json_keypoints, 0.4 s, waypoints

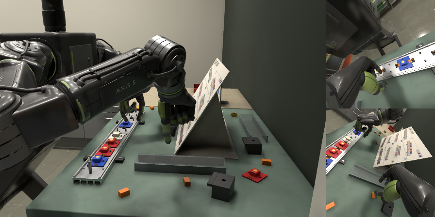R 398 -202 129, 0 -1 -100, 18 98 -1, 15, tips 15 25 124, 15 68 125, 7 43 74, -10 40 66, -21 39 60. L 234 77 76, 3 -5 -100, 96 29 1, 16, tips 15 -25 124, 15 -69 125, 6 -43 74, -10 -40 66, -21 -39 60. Base. Camera 454 -801 368, -12 95 -28, 99 12 0
{"right": {"points": [398.5, -201.1, 249.0, 395.1, -219.8, 129.2, 401.4, -185.0, 128.8], "thumb": [15.2, 25.4, 124.2], "index": [15.4, 68.3, 125.2], "middle": [6.6, 43.2, 74.0], "ring": [-9.6, 39.9, 65.5], "little": [-21.3, 38.9, 59.6]}, "left": {"points": [230.6, 82.9, 195.6, 251.2, 81.9, 75.9, 216.3, 71.4, 75.6], "thumb": [14.9, -24.7, 124.3], "index": [15.0, -69.0, 125.3], "middle": [6.4, -43.3, 73.8], "ring": [-10.3, -40.5, 66.2], "little": [-21.2, -39.0, 59.8]}, "base": [0.0, 0.0, 0.000]}

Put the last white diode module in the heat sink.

{"right": {"points": [398.4, -201.5, 249.0, 394.9, -220.4, 129.2, 401.3, -185.0, 128.8], "thumb": [15.3, 25.6, 124.1], "index": [15.3, 68.1, 125.2], "middle": [6.5, 43.5, 73.6], "ring": [-9.6, 39.9, 65.7], "little": [-21.3, 39.0, 60.0]}, "left": {"points": [275.3, 230.3, 193.6, 300.6, 229.0, 74.9, 273.3, 205.3, 74.8], "thumb": [14.8, -24.8, 124.3], "index": [14.8, -68.5, 125.2], "middle": [6.3, -43.4, 74.1], "ring": [-10.3, -40.4, 65.9], "little": [-20.7, -39.1, 60.0]}}
